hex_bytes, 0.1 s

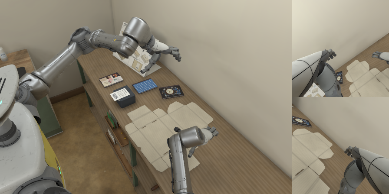R 263 916 586, 4 100 3, 75 -5 66, 104, tips 6 -39 115, 25 142 112, 7 143 112, -12 143 108. L 65 572 757, 0 100 0, -85 0 -53, 104, tips 6 39 115, 25 -142 112, 7 -143 112, -11 -143 108. Base. Camera 1056, 0 70 71, 100 1 0

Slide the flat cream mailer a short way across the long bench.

82F7D282986C80A858000800800800800800800800800800800800800800800800800800800000800800800800800800800800800800800800800800800
